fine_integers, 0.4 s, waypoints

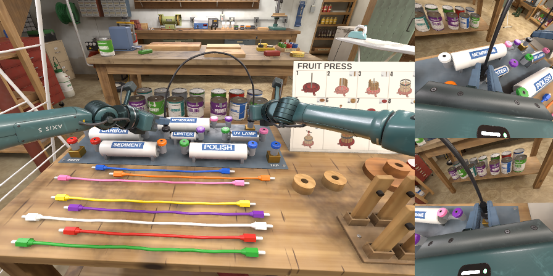R 765 -142 98, 88 23 -42, 24 -97 -1, 16. L 687 170 97, 73 -51 -45, -57 -82 1, 16. Base. Head 2 33. Camera 117 3 403, 84 3 -55, 3 -100 0
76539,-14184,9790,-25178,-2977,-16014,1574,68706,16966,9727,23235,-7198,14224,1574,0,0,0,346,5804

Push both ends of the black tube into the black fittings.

76560,-14377,7649,-25499,-3027,-15591,0,68615,17055,8066,23535,-7231,13790,21,5,9,0,346,5804
